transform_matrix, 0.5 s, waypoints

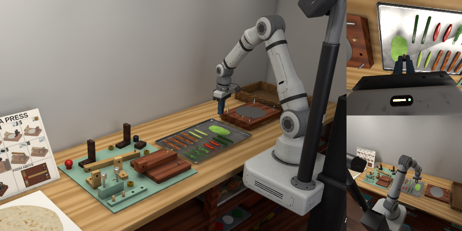R 541 -111 125, 0 0 -100, -20 98 0, 9. Base. Camera -606 1355 890, 66 -64 -40, -69 -73 4
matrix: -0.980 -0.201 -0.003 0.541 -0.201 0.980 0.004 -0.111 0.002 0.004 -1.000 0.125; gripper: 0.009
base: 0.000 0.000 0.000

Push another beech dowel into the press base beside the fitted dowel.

matrix: -0.980 -0.201 -0.002 0.572 -0.201 0.980 -0.003 -0.246 0.002 -0.003 -1.000 0.103; gripper: 0.000
